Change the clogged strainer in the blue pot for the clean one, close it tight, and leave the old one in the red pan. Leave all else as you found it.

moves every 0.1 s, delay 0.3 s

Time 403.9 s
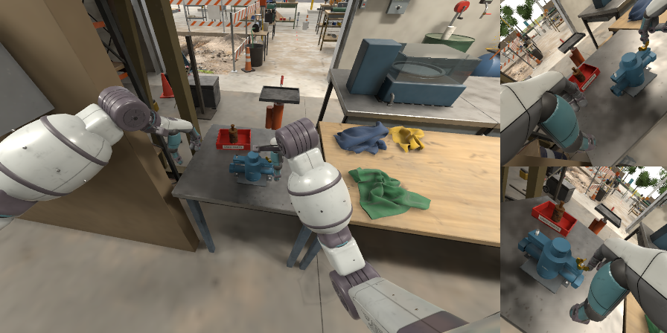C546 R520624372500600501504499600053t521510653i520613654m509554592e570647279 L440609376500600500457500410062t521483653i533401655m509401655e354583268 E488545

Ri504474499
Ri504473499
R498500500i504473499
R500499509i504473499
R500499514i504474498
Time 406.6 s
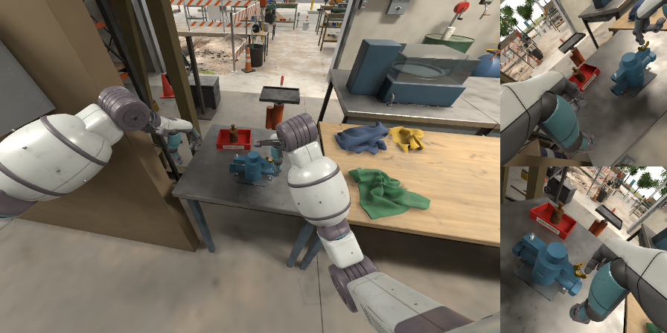C546 R521624377500600500502500600049t521510653i521605655m509554592e570646282 L440609376500600500457500410062t521483653i533401655m509401655e354583269 E488545

R501500494
R500500494
R498500494
R497500494
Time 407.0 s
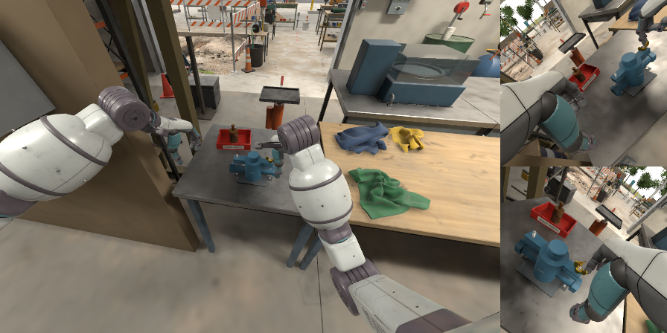C546 R521624374500600500502500600049t521510653i521605655m509554592e570646280 L440609376500600500457500410062t521483653i533401655m509401655e354583269 E488545

R497500494
R496500494i501494500
R496500494i501492500
R495500494i502490500
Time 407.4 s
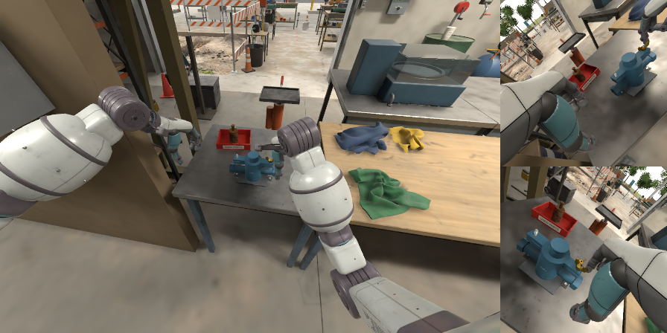C546 R521624372500600501502499600052t521510653i520611654m509554592e570647279 L440609376500600500457500410062t521483653i533401655m509401655e354583269 E488545

R494499494i503488501
R493499494i503486501
R492499494i504485501
R491499494i504483501
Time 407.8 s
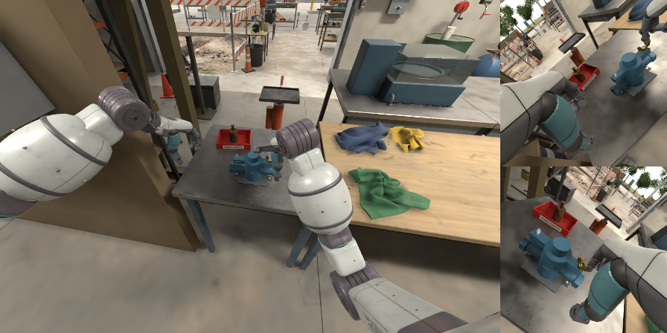C546 R520624371500600500503500600053t521510653i519613653m509554592e569647278 L440609376500600500457500410062t521483653i533401655m509401655e354583269 E488545

R500499500500500500500i504481501
Ri505480501
Ri505480501
Ri504483500
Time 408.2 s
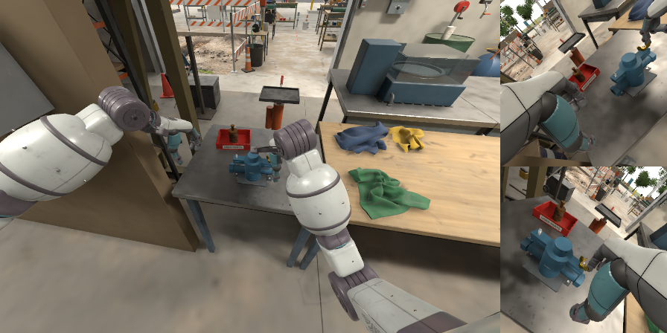C546 R519624370500600500504500600053t521510653i519613654m509554592e568647278 L440609376500600500457500410062t521483653i533401655m509401655e354583268 E488545

Ri504482500
hold
R497500498500498500500
R499500500i503482499
